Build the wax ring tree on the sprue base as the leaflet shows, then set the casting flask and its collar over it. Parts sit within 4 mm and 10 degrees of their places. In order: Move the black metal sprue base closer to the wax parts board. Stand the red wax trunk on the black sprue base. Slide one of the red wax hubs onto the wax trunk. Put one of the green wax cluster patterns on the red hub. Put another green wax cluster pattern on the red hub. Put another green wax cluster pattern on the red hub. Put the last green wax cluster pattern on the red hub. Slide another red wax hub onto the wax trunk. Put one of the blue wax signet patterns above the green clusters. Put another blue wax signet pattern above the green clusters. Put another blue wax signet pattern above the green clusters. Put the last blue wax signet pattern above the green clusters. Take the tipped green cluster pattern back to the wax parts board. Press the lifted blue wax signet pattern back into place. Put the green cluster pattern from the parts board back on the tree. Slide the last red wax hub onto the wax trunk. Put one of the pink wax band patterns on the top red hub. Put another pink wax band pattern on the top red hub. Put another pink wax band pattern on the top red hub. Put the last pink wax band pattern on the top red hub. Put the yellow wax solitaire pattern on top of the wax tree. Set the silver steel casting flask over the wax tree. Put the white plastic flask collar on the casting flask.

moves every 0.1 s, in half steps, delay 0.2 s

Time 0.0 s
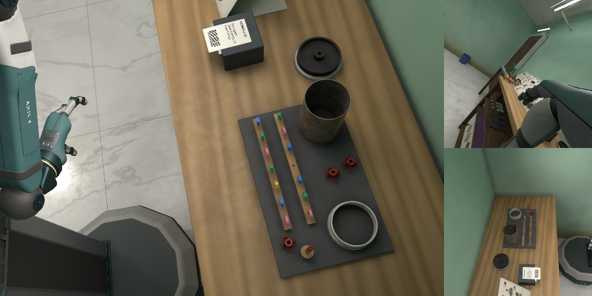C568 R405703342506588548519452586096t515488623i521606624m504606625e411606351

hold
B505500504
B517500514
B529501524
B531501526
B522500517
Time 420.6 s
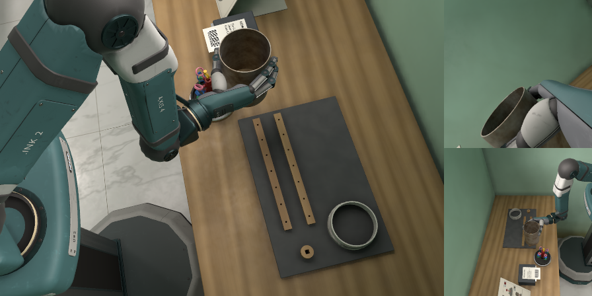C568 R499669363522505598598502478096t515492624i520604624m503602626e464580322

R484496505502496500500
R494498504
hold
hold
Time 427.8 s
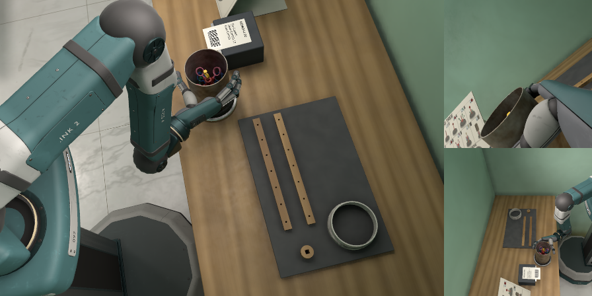C568 R480704374505503600600501495096t517477617i521616618m504616620e463620340

R499498492t499501500
R499490484500502500500
R500482478500504500500
R500476470494504500500
R503474462488506499500
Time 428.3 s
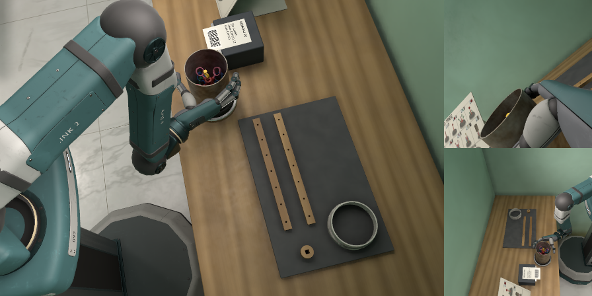C568 R480703372506503600600501494096t517478617i521616618m504616620e464619339

R510480451478510500500
R514486441472512502500
R519492437468512502500
R523496437466512502500
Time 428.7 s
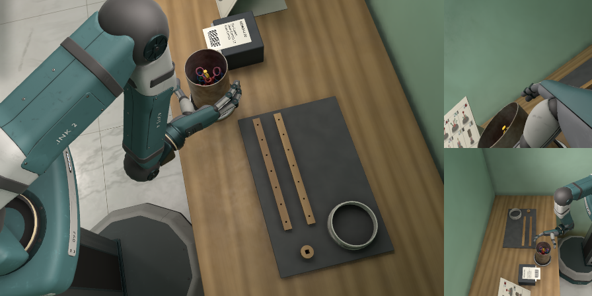C568 R482699362512516598599500488096t517478617i521616618m504616620e468609334

R529500438466512502500
R532504440466512502500
R538508441466510504500
R544508441464510503500
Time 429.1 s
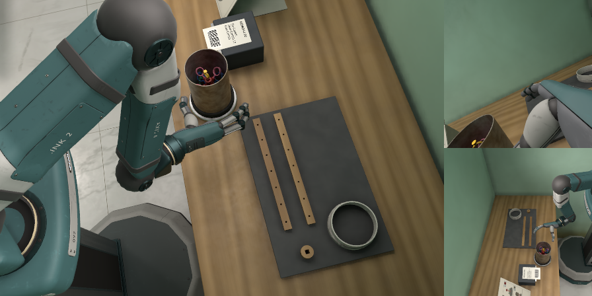C568 R488700347521542588598496478096t517478617i521616618m504616620e473598324

R552510444464508503500
R558512444464506505500
R564514443464506505500
R570516443464504505500
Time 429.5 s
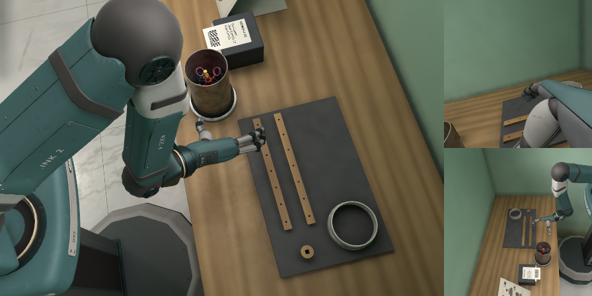C568 R498703336525562575596493474096t517478617i521616618m504616620e476588311

R576516443463500507500
R580516442463498507500
R585516440463496507500
R589516440463492507500
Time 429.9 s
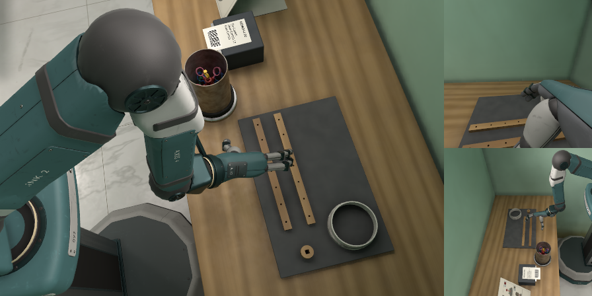C568 R513707324522580555596490475096t517478617i521616618m504616620e477581300

R589512440465490509500
R589510438467488510500
R589510436467486510500
R587510436469484510500
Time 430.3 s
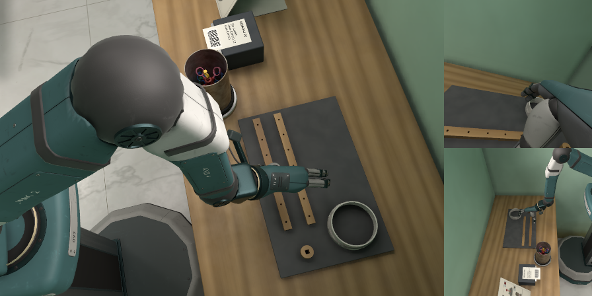C568 R534711310513594530599491486096t517478617i521616618m504616620e479580290

R585510436469484510500
R581512438471482510500
R570516445477484508500
R555520456482486505500
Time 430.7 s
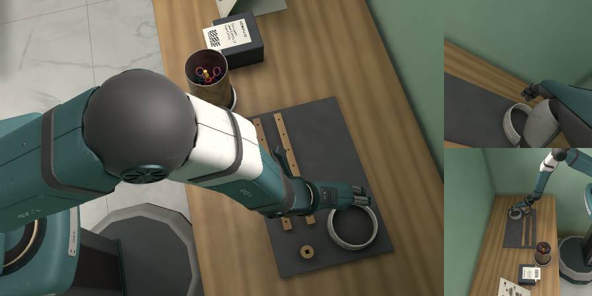C568 R550714298504599512600496498096t517478617i521616618m504616620e483584283

R534522472488490503500
R515520485
R505512492
hold
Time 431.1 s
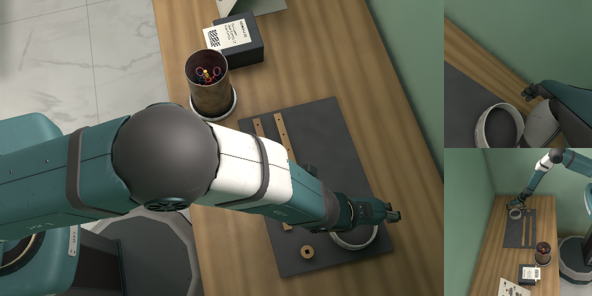C568 R560719290499600500600501507096t517478617i521616618m504616620e486591281

hold
hold
R502510500t499501501m500498500
R502522500t499505503i500496502m500497501
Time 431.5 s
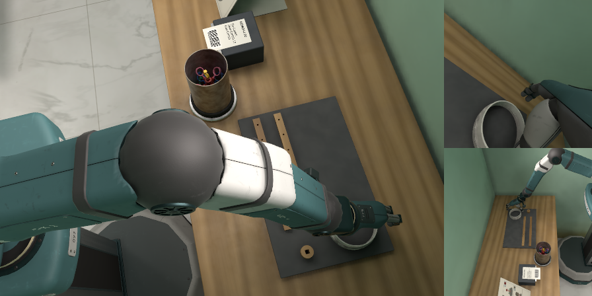C568 R561719290500600500600500507096t517478617i521616618m504616620e487591280

R502532500t499501501i500501500m500499500
R502536500t500504502i500497502m500498501
R500530500t500498499i500501500m500501500
R498522500
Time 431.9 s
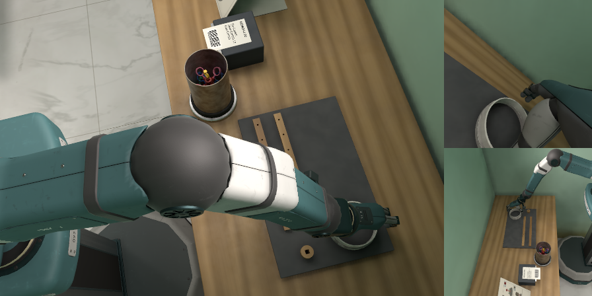C568 R561725290500600500600500507096t515481619i521615619m504614620e489597281

R500510500
R500504500
hold
hold
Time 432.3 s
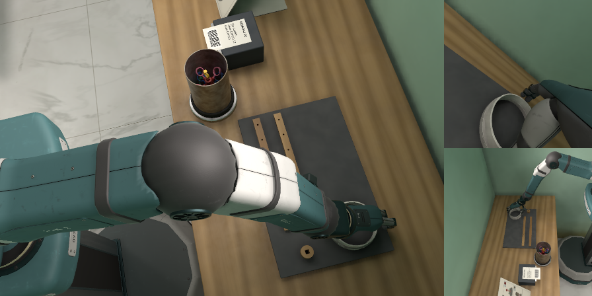C568 R561729290500600500600500507096t515479618i521615619m504615620e490599281

Rt500504503i500494504m500495503
hold
Rt500504502i500492504m500495503
Rt500506503i500491504m500495503
Rt500506503i500493503m500495502
